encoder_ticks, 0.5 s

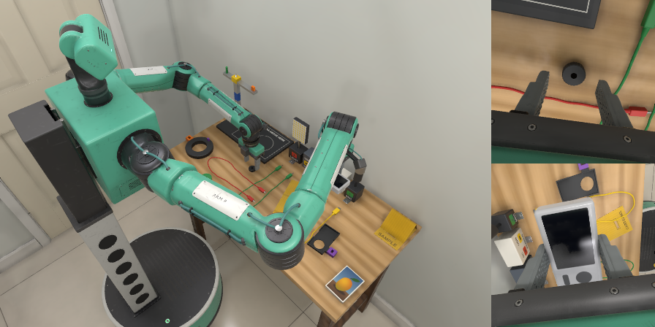R joints 102 80 -94 103 -87 96 -68, 510 -512 307, 0 0 -100, -100 -3 0, 57. L joints 72 3 -99 83 73 -78 85, 518 -109 45, 0 0 -100, 3 -100 0, 57. Torso joints 659. Base. Camera -130 -926 1158, 41 55 -73, 77 -64 -4
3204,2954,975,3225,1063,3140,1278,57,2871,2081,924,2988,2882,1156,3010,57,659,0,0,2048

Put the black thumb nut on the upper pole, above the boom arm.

3204,2954,975,3225,1064,3141,1278,47,2867,2081,921,2988,2874,1161,3011,57,659,0,0,2048
